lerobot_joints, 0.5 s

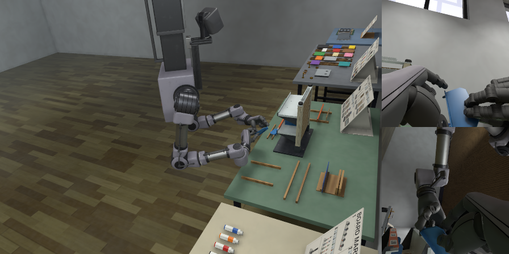R joints -17 -6 118 97 -63 -150, 412 -4 191, 87 49 -2, -41 76 51, 0, tips 15 39 124, 21 52 125, 5 50 125, -12 42 56, -28 39 52. L joints -5 0 112 90 -57 -40, 450 21 192, 16 -92 -35, -66 16 -73, 61, tips 15 4 125, 25 -99 126, 5 -44 64, -12 -42 58, -28 -39 52. Torso joints 432. Base. Camera 104 -1474 1095, -4 87 -49, 99 -1 -10
{"right_j1.pos": -17.2, "right_j2.pos": -6.5, "right_j3.pos": 118.3, "right_j4.pos": 97.1, "right_j5.pos": -63.1, "right_j6.pos": -149.9, "right_grip.pos": 0, "right_thumb_x.pos": 15.5, "right_thumb_y.pos": 39.2, "right_thumb_z.pos": 123.5, "right_index_x.pos": 20.8, "right_index_y.pos": 51.7, "right_index_z.pos": 125.0, "right_middle_x.pos": 5.0, "right_middle_y.pos": 50.3, "right_middle_z.pos": 124.8, "right_ring_x.pos": -11.7, "right_ring_y.pos": 42.3, "right_ring_z.pos": 56.4, "right_little_x.pos": -27.6, "right_little_y.pos": 39.3, "right_little_z.pos": 51.6, "left_j1.pos": -5.4, "left_j2.pos": -0.1, "left_j3.pos": 112.0, "left_j4.pos": 89.8, "left_j5.pos": -56.6, "left_j6.pos": -39.9, "left_grip.pos": 64, "left_thumb_x.pos": 15.1, "left_thumb_y.pos": 4.4, "left_thumb_z.pos": 124.7, "left_index_x.pos": 25.3, "left_index_y.pos": -99.0, "left_index_z.pos": 126.3, "left_middle_x.pos": 5.0, "left_middle_y.pos": -44.5, "left_middle_z.pos": 64.5, "left_ring_x.pos": -11.6, "left_ring_y.pos": -41.8, "left_ring_z.pos": 57.5, "left_little_x.pos": -27.5, "left_little_y.pos": -39.3, "left_little_z.pos": 51.8, "t1.pos": 431.8, "forward.pos": 0.0, "left.pos": 0.0, "turn_left.pos": 0.0}

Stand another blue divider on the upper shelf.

{"right_j1.pos": -17.2, "right_j2.pos": -6.5, "right_j3.pos": 118.3, "right_j4.pos": 97.0, "right_j5.pos": -63.1, "right_j6.pos": -149.9, "right_grip.pos": 0, "right_thumb_x.pos": 19.1, "right_thumb_y.pos": 67.8, "right_thumb_z.pos": 109.4, "right_index_x.pos": 19.9, "right_index_y.pos": 37.1, "right_index_z.pos": 117.9, "right_middle_x.pos": 5.0, "right_middle_y.pos": 36.3, "right_middle_z.pos": 116.9, "right_ring_x.pos": -11.6, "right_ring_y.pos": 42.8, "right_ring_z.pos": 55.9, "right_little_x.pos": -27.4, "right_little_y.pos": 39.8, "right_little_z.pos": 51.1, "left_j1.pos": -5.7, "left_j2.pos": 1.5, "left_j3.pos": 112.7, "left_j4.pos": 91.1, "left_j5.pos": -56.0, "left_j6.pos": -39.5, "left_grip.pos": 66, "left_thumb_x.pos": 15.2, "left_thumb_y.pos": 6.9, "left_thumb_z.pos": 124.6, "left_index_x.pos": 25.8, "left_index_y.pos": -99.8, "left_index_z.pos": 126.3, "left_middle_x.pos": 5.0, "left_middle_y.pos": -43.5, "left_middle_z.pos": 73.4, "left_ring_x.pos": -11.5, "left_ring_y.pos": -39.9, "left_ring_z.pos": 65.9, "left_little_x.pos": -27.3, "left_little_y.pos": -37.8, "left_little_z.pos": 58.6, "t1.pos": 431.8, "forward.pos": 0.1, "left.pos": 0.1, "turn_left.pos": 0.0}
